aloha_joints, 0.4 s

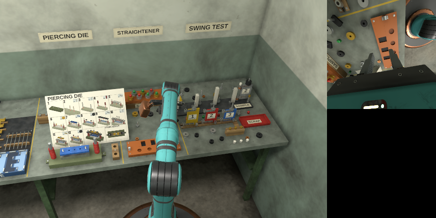R joints 12 -20 118 6 83 -106, 440 -57 155, -1 10 -99, -100 -6 1, 42. Base. Camera -709 157 1300, 73 -13 -67, -15 -99 3
[0.206, -0.348, 2.067, 0.096, 1.454, -1.844, 0.38, 0.000, 0.000, 0.000]

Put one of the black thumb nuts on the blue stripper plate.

[0.429, -0.263, 2.073, 0.036, 1.352, -2.063, 0.38, 0.000, 0.000, 0.000]
